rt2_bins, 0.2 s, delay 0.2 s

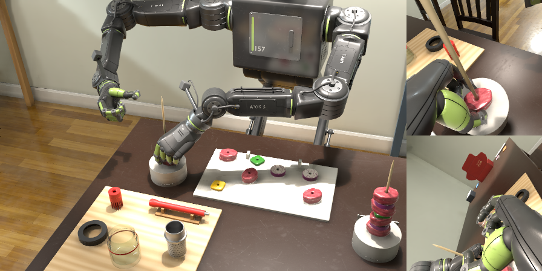R 511 -285 211, 18 98 13, 98 -17 -6, 34, tips 16 13 109, 15 81 110, 7 43 74, -10 40 66, -21 39 60. L 524 -180 66, -19 -32 -93, -86 50 0, 19, tips 15 -24 124, 15 -71 125, 6 -45 63, -10 -43 56, -22 -42 51. Base. Camera 1466 360 917, -74 -34 -59, -38 92 -5

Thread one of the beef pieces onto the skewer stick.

0 128 128 128 128 128 128 166 128 128 128 128 128 128 128 128 128 128 128 128 128 128 128 128 128 128 128 128 128 167 128 133 128 128 123 128 128 128 132 128 130 130 128 129 130 128 128 128
